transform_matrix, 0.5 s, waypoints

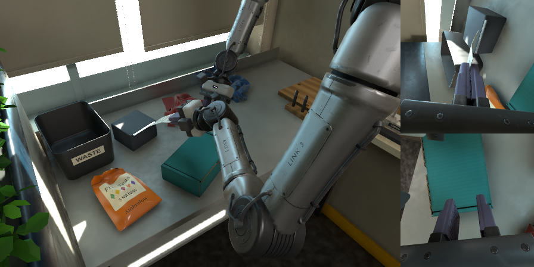R 442 20 148, -3 62 -78, 100 4 -1, 28. L 489 137 180, 92 -3 -40, -40 2 -92, 0. Camera 46 661 683, 43 -64 -64, -83 -56 1
right matrix: -0.031 0.999 -0.031 0.442 0.784 0.043 0.620 0.020 0.620 -0.005 -0.784 0.148; gripper: 0.028
left matrix: -0.035 -0.397 0.917 0.489 -0.999 0.016 -0.031 0.137 -0.003 -0.918 -0.397 0.180; gripper: 0.000

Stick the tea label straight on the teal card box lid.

right matrix: -0.031 0.999 -0.030 0.442 0.784 0.043 0.620 0.020 0.620 -0.005 -0.784 0.148
left matrix: 0.046 -0.330 0.943 0.386 -0.999 -0.011 0.044 0.124 -0.004 -0.944 -0.330 0.151
